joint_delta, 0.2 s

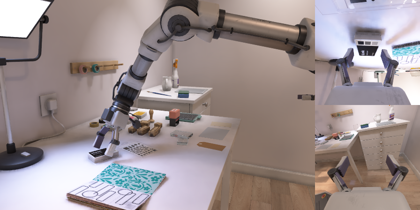R joints 110 43 93 86 -73 19, 597 -345 849, 64 76 -7, 75 -65 -12, 96. L joints 128 62 78 -89 -53 119, 418 765 780, -15 47 -87, -95 -31 0, 74. Torso joints 584. Camera -346 873 1090, 91 -36 -21, -37 -93 0

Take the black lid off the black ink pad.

L498502499500506500460
